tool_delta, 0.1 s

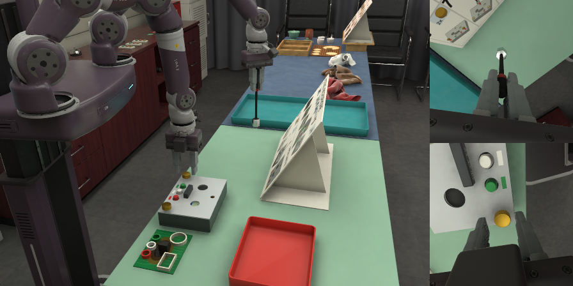R -102 570 978, 0 100 1, -97 0 24, 40. L 128 415 1252, 0 100 0, -95 0 -31, 13. Base. Camera 1451, -1 45 89, 100 3 0

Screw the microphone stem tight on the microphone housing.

R523500484500500456490 L535531499500500500487 B500500500
